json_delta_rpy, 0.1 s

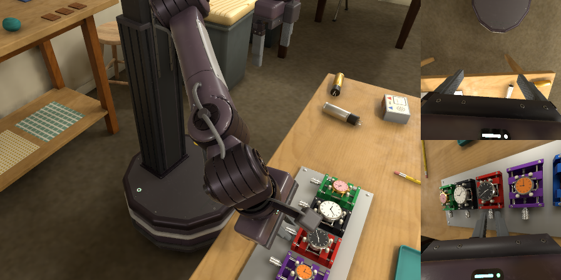R 603 -360 836, 25 45 -86, 12 -89 -44, 17. L 371 -62 975, 0 0 -100, 0 100 0, 110. Camera 715 -710 1344, -47 58 -67, 78 63 0

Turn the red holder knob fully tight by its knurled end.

{"right": {"position": {"x": -2.3, "y": -3.5, "z": 11.1}, "rotation": {"roll": 0.1, "pitch": 0.0, "yaw": 0.0}}}
